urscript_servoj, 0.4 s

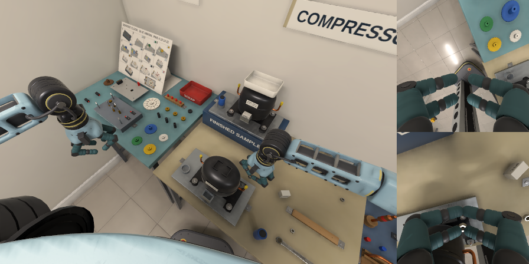R joints 59 43 -87 108 -117 80 16, 405 -138 893, 1 0 -100, -63 -77 0, 0, tips 19 -7 109, 19 7 108, -19 10 109, -19 -10 109. L joints 115 105 -119 132 -98 91 -22, 317 388 1037, 0 0 -100, 63 -77 0, 14, tips 19 15 109, 19 -15 109, -19 -15 109, -19 15 109. Torso joints 802. Base. Camera 124 18 1493, 58 13 -80, 22 -97 0
servoj([1.0382, 0.7473, -1.5192, 1.8791, -2.0477, 1.3924, 0.2811]) # right
rq_move(255) # right
set_thumb([0.019, -0.007, 0.109]) # right
set_index([0.019, 0.007, 0.108]) # right
set_middle([-0.019, 0.010, 0.109]) # right
set_ring([-0.019, -0.010, 0.109]) # right
servoj([2.0023, 1.8253, -2.0701, 2.2986, -1.7034, 1.5837, -0.3841]) # left
rq_move(223) # left
set_thumb([0.019, 0.015, 0.109]) # left
set_index([0.019, -0.015, 0.109]) # left
set_middle([-0.019, -0.015, 0.109]) # left
set_ring([-0.019, 0.015, 0.109]) # left
set_torso([0.802])
set_base([0.000, 0.000, 0.0000])

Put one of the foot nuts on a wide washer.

servoj([0.9165, 0.6895, -1.5295, 1.8378, -2.1722, 1.3505, 0.7096]) # right
set_thumb([0.019, -0.006, 0.108]) # right
set_index([0.019, 0.005, 0.108]) # right
set_middle([-0.019, 0.008, 0.108]) # right
set_ring([-0.019, -0.008, 0.108]) # right
servoj([2.0022, 1.8241, -2.0705, 2.2982, -1.7037, 1.5832, -0.3835]) # left
set_ring([-0.019, 0.015, 0.110]) # left
set_base([0.000, 0.000, -0.0001])
